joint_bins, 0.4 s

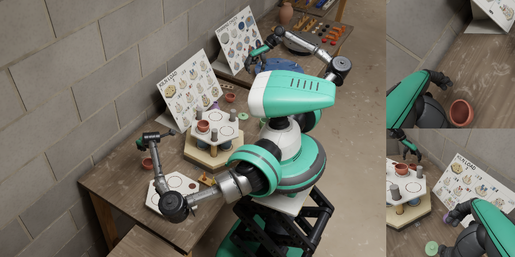R joints 69 111 -44 102 139 -79 -26, 375 -423 299, -17 30 -94, 86 50 0, 42, tips 15 18 125, 23 75 126, 6 75 125, -10 40 66, -21 39 59. L joints 73 53 -61 100 66 -63 13, 588 177 98, -2 1 -100, -87 50 2, 85, tips 15 4 125, 24 -96 126, 6 -97 126, -10 -40 66, -22 -39 59. Torso joints 187. Base. Camera -230 993 1322, 42 -60 -68, -82 -57 -1

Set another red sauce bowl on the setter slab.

128 128 128 128 128 128 128 111 128 128 128 128 128 128 128 128 128 128 128 128 128 128 128 120 128 127 121 126 138 122 227 128 128 128 128 128 128 128 128 128 128 128 128 128 128 128 128 128 128 128
